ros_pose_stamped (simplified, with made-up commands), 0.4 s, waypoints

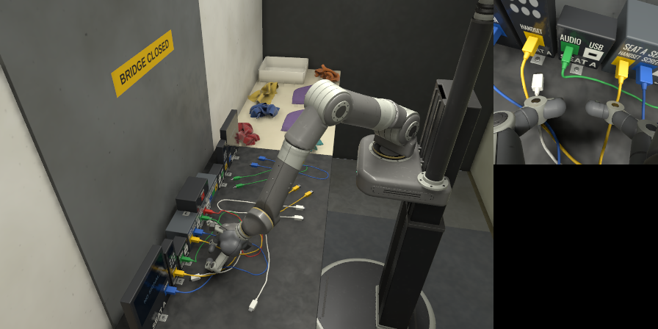R 619 406 42, 68 9 -73, 22 -97 8, 25, tips 0 -25 158, 30 125 157, 0 23 160, -30 125 157. Camera 225 1206 1047, 24 -78 -58, -96 -27 -3
pose: {position: {x: 0.6192, y: 0.4061, z: 0.0423}, orientation: {x: -0.923, y: -0.117, z: -0.367, w: 0.001}}
gripper: {position: 0.0254}
thumb: {thumb_x: 0.0000, thumb_y: -0.0254, thumb_z: 0.1579}
index: {index_x: 0.0303, index_y: 0.1250, index_z: 0.1566}
middle: {middle_x: 0.0000, middle_y: 0.0232, middle_z: 0.1598}
ring: {ring_x: -0.0303, ring_y: 0.1252, ring_z: 0.1566}

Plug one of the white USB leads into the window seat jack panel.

pose: {position: {x: 0.6364, y: 0.4275, z: 0.0414}, orientation: {x: -0.936, y: -0.142, z: -0.320, w: -0.041}}
gripper: {position: 0.0267}
thumb: {thumb_x: 0.0000, thumb_y: -0.0268, thumb_z: 0.1587}
index: {index_x: 0.0303, index_y: 0.1243, index_z: 0.1564}
middle: {middle_x: 0.0000, middle_y: 0.0237, middle_z: 0.1598}
ring: {ring_x: -0.0303, ring_y: 0.1248, ring_z: 0.1570}
